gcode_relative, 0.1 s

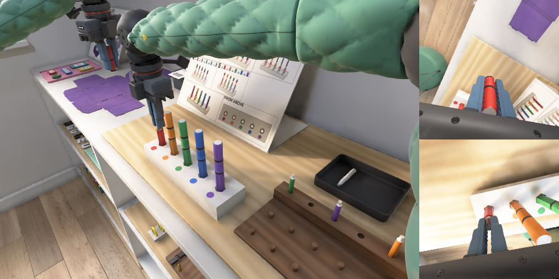R 615 358 120, 0 0 -100, -18 -98 0, 7. L 654 571 219, 0 0 -100, 99 11 0, 17. Camera 277 -103 435, 62 55 -56, 63 -78 -6

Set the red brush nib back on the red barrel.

T1 G91 G1 X0.0 Y0.4 Z-0.6 A0.0 B0.0 C0.0 S24.4
T2 G91 G1 X0.0 Y0.0 Z0.0 A0.0 B0.0 C0.0 S10.9
